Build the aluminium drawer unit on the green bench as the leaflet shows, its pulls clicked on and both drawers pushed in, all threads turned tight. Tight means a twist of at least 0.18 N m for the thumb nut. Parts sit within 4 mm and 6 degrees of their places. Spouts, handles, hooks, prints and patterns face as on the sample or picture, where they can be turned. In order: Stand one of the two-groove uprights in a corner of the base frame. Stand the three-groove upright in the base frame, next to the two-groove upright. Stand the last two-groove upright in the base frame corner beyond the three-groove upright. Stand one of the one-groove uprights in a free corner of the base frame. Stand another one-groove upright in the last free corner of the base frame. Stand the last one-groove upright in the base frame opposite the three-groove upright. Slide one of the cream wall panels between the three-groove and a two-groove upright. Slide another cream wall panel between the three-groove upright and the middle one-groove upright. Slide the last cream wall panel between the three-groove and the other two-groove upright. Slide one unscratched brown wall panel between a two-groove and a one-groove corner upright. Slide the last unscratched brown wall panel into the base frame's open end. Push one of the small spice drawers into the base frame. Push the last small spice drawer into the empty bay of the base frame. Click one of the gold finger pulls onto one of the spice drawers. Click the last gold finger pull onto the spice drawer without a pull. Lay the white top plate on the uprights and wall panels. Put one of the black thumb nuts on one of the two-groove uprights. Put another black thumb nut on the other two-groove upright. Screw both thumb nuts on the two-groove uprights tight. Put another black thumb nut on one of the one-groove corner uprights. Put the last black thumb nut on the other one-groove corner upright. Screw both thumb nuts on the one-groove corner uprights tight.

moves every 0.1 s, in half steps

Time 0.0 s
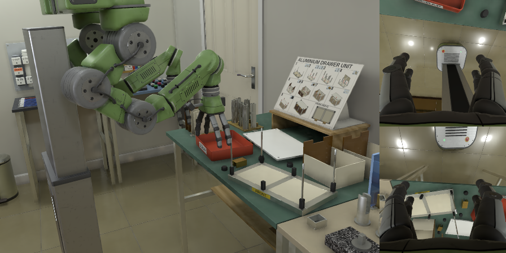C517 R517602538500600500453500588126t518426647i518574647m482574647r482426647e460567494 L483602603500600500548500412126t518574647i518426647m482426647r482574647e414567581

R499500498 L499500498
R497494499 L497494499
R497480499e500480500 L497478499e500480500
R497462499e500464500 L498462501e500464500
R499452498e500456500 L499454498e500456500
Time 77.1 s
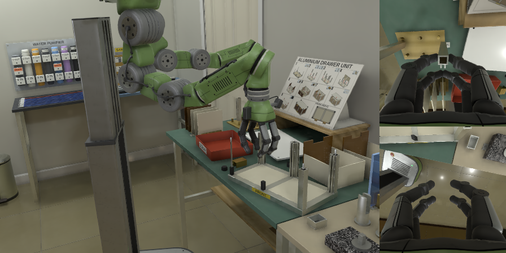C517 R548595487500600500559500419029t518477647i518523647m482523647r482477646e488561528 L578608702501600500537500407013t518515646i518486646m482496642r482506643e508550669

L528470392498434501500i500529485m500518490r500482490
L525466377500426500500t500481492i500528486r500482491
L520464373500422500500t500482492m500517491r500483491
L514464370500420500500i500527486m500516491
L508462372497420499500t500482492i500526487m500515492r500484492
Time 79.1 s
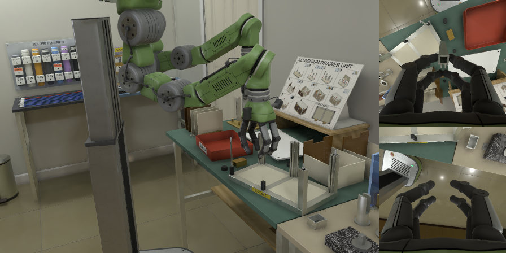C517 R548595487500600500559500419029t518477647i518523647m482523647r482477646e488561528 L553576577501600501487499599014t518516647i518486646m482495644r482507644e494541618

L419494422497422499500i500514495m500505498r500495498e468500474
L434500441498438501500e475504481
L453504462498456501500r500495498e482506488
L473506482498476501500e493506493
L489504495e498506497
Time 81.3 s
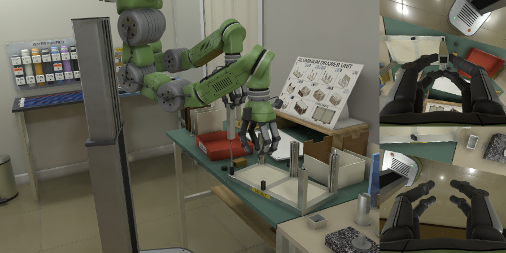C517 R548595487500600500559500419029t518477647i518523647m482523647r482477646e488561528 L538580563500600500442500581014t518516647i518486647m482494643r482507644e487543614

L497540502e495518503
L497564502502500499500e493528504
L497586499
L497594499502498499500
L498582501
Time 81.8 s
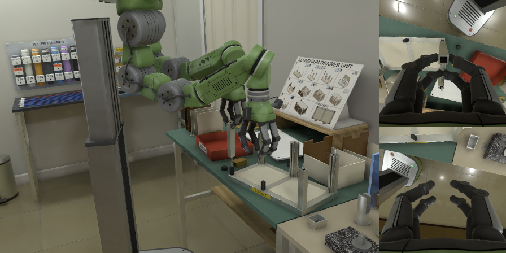C517 R548595487500600500559500419029t518477647i518523647m482523647r482477646e488561528 L538600562500600502441499581014t518516647i518486647m482494643r482507644e486553615

L498556501
L497528502499500498500
hold
L498502504
hold
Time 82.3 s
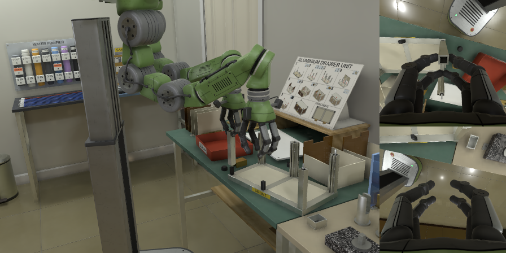C517 R548595487500600500559500419029t518477647i518523647m482523647r482477646e488561528 L538606562501600501441499581014t518516647i518486647m482494643r482507644e485558616

hold
L496500501
L496504501
L497508502
L497510502
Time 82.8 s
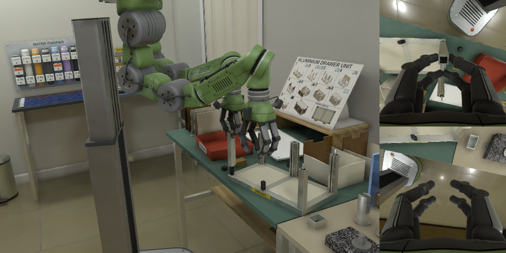C517 R548595487500600500559500419029t518477647i518523647m482523647r482477646e488561528 L538607562501600501441499581014t518516647i518486647m482494643r482507644e485559616

L498512504
L498512504
L499512503
L498512501
hold
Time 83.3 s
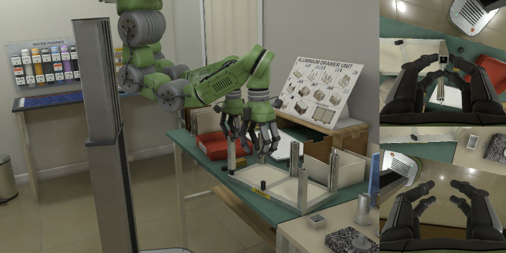C517 R548595487500600500559500419029t518477647i518523647m482523647r482477646e488561528 L538611563501600502441499581014t518516647i518486647m482494643r482507644e484561616

hold
L497498502
hold
L499500503
L499510503498500501500
L499520503
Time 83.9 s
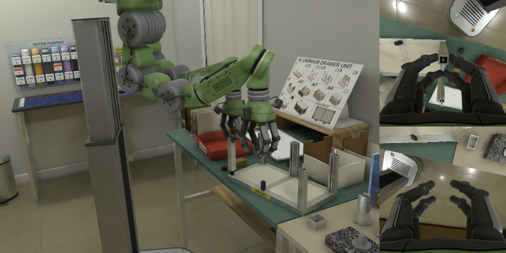C517 R548595487500600500559500419029t518477647i518523647m482523647r482477646e488561528 L538612563500600501441499581014t518516647i518486647m482494643r482507644e484561616

L498522504
L498518501
L497514502e502498499
L498510501
L497506502
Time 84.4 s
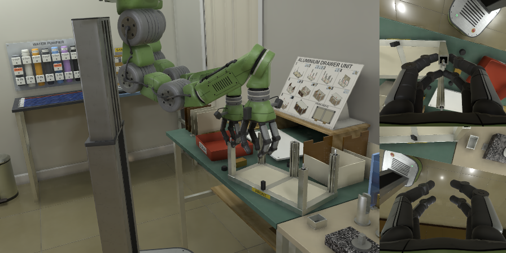C517 R548595487500600500559500419029t518477647i518523647m482523647r482477646e488561528 L538617563500600501441499581014t518516647i518486647m482494643r482507644e484562617

L497504502500500500500t500493497i500510496m500503499r500497499
Lt500498499i500503499m500501500r500499500
L499500503t500501500i500499500m500499500r500501500
Lt500501500i500499500m500499500r500501500
L497496502t500502500i500498500m500498500r500502500
L497484502t500503500i500498500m500497500r500503500
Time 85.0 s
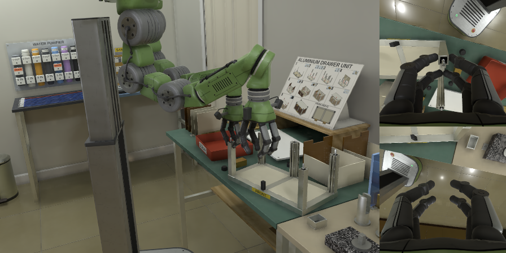C517 R548595487500600500559500419029t518477647i518523647m482523647r482477646e488561528 L538617563500600501441499581019t518518647i518484647m482493644r482509644e484562617

L501468504500502500500t500505500i500494500m500492501r500508501
L511452512500508500500i500494500m500488502r500511502
L524446525500520500500m500489502r500510502
L546450544498536501500m500492502
L566462562500550500500m500495501r500504501
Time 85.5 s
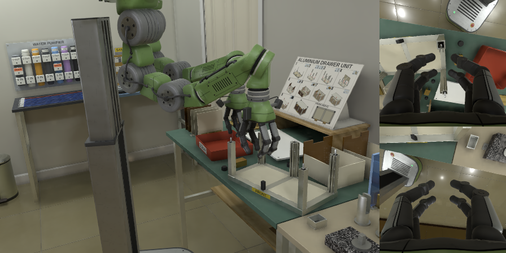C517 R548595487500600500559500419029t518477647i518523647m482523647r482477646e488561528 L544606567500600501453499588030t518523647i518477647m482480646r482520646e487557618

L579478582500562500500
L585490594500572500500
L585498604500576500500
L580498608500576500500
Re502502499 L572502613502574499500e536472536
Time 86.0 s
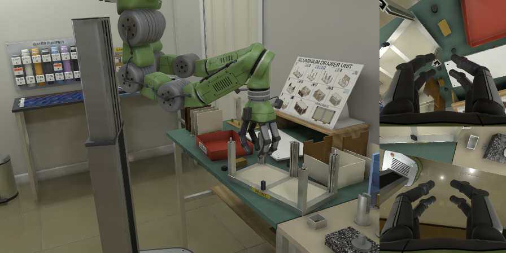C517 R548595487500600500559500419029t518477647i518523647m482523647r482477646e488561528 L565603591499600500513500599030t518523647i518477647m482477647r482522647e497550625

L564502616501572497500
L557502621501572497500
L552506624502572499500
L546504626502572499500e532494544
L540506630500572500500e530498548
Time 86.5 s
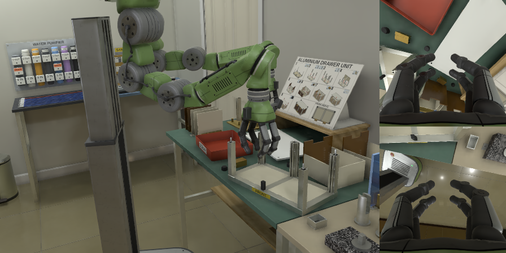C517 R548595487500600500559500419029t518477647i518523647m482523647r482477646e488561528 L581605622499600500570500572030t518523647i518477647m482477647r482522647e505545636

L531504631500570500500e525500551
L525504633502570499500e522496550
L516504634501570497500e516500552
L509504634501570497500e515498555
L500504635502568499500e514502556
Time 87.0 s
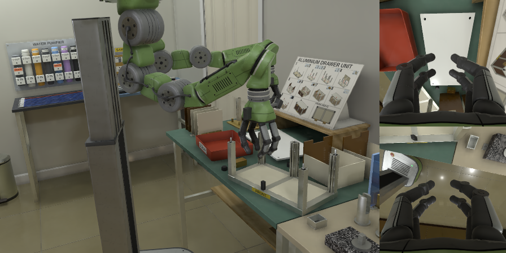C517 R548595487500600500559500419029t518477647i518523647m482523647r482477646e488561528 L587606656500600500599500517030t518523647i518477647m482477647r482522647e510545649

L495504636502568499500e512498557
L489506633502568499500
L481504633502568499500
L473504632502566499500
L467504631500566500500
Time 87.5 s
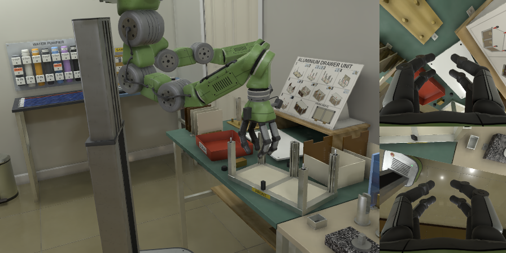C517 R548595487500600500559500419029t518477647i518523647m482523647r482477646e488561528 L584608691500600500591500458030t518523647i518477647m482477647r482522647e511542665

L461504628500566500500
L454504628502566499500
L446504623502564499500
L442504621502564499500
L439504614502562499500
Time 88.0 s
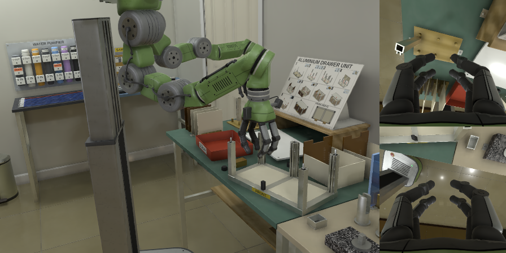C517 R548595487500600500559500419029t518477647i518523647m482523647r482477646e488561528 L573609724500600499553499415030t518523647i518477647m482477647r482522647e509537681

L438506605502558499500
L446506585502548499500
L458506562503536501500
L473504535501522502500
L487500516501510502500
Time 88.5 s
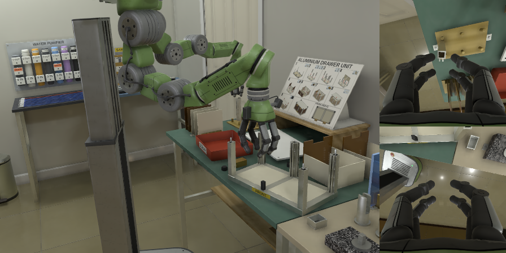C517 R548595487500600500559500419029t518477647i518523647m482523647r482477646e488561528 L561611744500600500518500402030t518523647i518477647m482477647r482522647e506535691

L495500503502504499500
hold
L496498498500500500500
hold
hold
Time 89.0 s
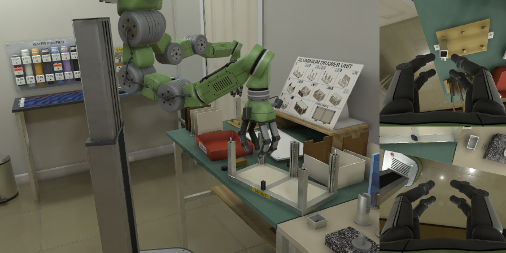C517 R548595487500600500559500419029t518477647i518523647m482523647r482477646e488561528 L560611745500600500516500401030t518523647i518477647m482477647r482522647e505535692

hold
hold
L499498496
L498498494
L498498494
hold
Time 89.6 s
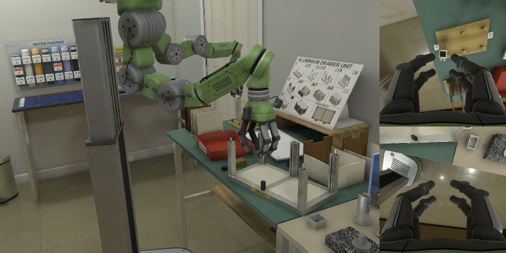C517 R548595487500600500559500419029t518477647i518523647m482523647r482477646e488561528 L560612744500600500516500401030t518523647i518477647m482477647r482522647e505535691

hold
hold
L497502499e500510500
L497508499e500516500
L496518498
L497522499
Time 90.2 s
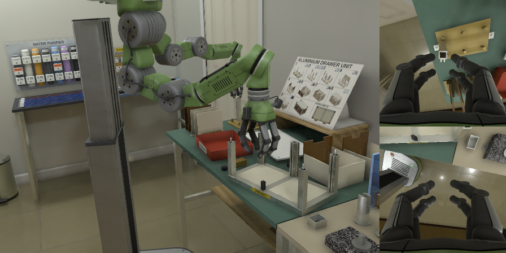C517 R548595487500600500559500419029t518477647i518523647m482523647r482477646e488561528 L560613744500600500516500401030t518523647i518477647m482477647r482522647e505538691

L497526499
L497522499
L498516497
L499508498t500496500i500504500m500503500r500497500
L499504498t500494500i500506500m500505500r500495500
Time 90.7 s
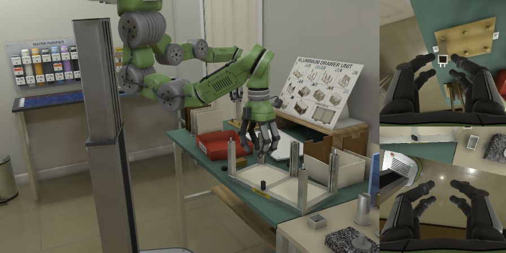C517 R548595487500600500559500419029t518477647i518523647m482523647r482477646e488561528 L560619744500600500516500401028t518522647i518478647m482478647r482522647e506540692

Lt500494500i500506500m500505500r500495500
L496500498t500494500i500506500m500505500r500495500
Li500505500m500505500r500495500
Lt500494497i500509496m500507497r500492497
L497496499t500483492i500525488m500522490r500478489
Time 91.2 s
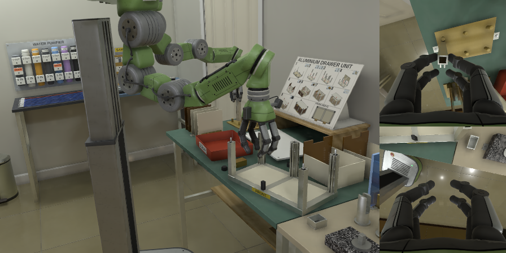C517 R548595487500600500559500419029t518477647i518523647m482523647r482477646e488561528 L560619744500600500516500401016t518515647i518484647m482486646r482513646e506540692

L499488498t500476487i500534480m500529483r500471482
L499476498t500479490i500530484m500520489r500480489
L498464497i500529486m500517492r500483492
L496460498t500480491i500528486m500516492r500484492
L498462494500498500500t500481491m500515492r500485492
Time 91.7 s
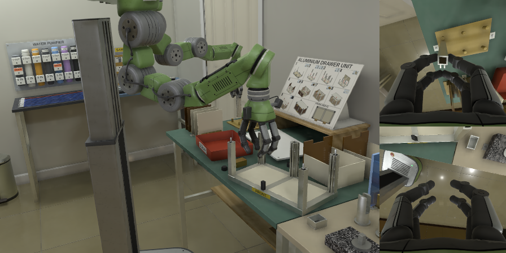C517 R548595487500600500559500419029t518477647i518523647m482523647r482477646e488561528 L560613744500600500516500401013t518514646i518485646m482494643r482505642e505538691

L504472488500492500500t500482492i500526488m500514493r500486493
L515484466500478500500t500483493i500525489m500513494r500487494
L526492442500462500500i500524489m500512494r500488494
L537492415500444500500t500484493r500489494
L544490393500430500500t500485493i500522490m500510495r500490495
